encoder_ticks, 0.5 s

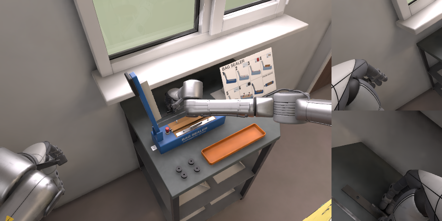R joints 44 24 -56 70 17 -52 58, 771 -128 738, 6 2 -100, 100 5 6, 14, tips 16 35 134, 25 64 135, 8 65 135, -11 45 65. L joints 23 81 -33 130 51 -60 58, 562 366 971, -1 -9 -100, -100 6 0, 104, tips 9 10 133, 25 -112 135, 6 -113 135, -11 -113 131. Torso joints 731. Base. Camera 152 238 1506, 60 -32 -73, -52 -85 -5
2547,2325,1409,2840,2242,1452,2704,14,16,35,134,25,64,135,8,65,135,-11,45,65,2313,2974,1678,3529,2624,1368,2708,104,9,10,133,25,-112,135,6,-113,135,-11,-113,131,731,0,0,2048

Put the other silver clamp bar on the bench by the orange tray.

2542,2356,1426,2934,2247,1382,2709,13,16,36,135,25,65,135,7,65,136,-11,43,71,2312,2974,1678,3530,2623,1368,2708,104,9,10,133,25,-112,135,6,-113,135,-11,-113,131,731,0,0,2048
